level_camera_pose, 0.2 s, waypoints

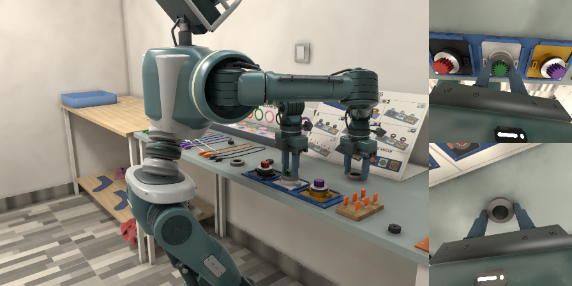R 454 435 1162, 0 100 0, 52 0 -85, 55. L 229 405 1123, 0 100 0, 44 0 -90, 36. Base. Camera 456, -1 26 96, 100 3 0
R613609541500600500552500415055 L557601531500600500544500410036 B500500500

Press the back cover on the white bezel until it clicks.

R613603540500600500553500415049 L557597531500600501544500410036
